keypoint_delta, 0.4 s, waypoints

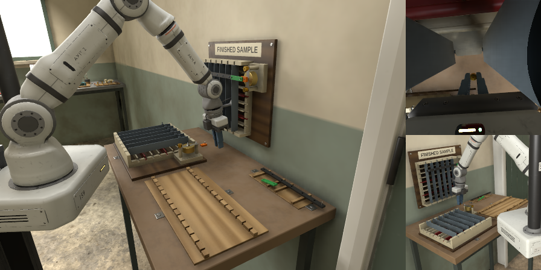R 52 372 907, 14 99 7, 47 0 -88, 14. Base. Camera 423, -1 34 94, 100 3 0

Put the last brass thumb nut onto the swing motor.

R443445493506500487492500512 B500500500
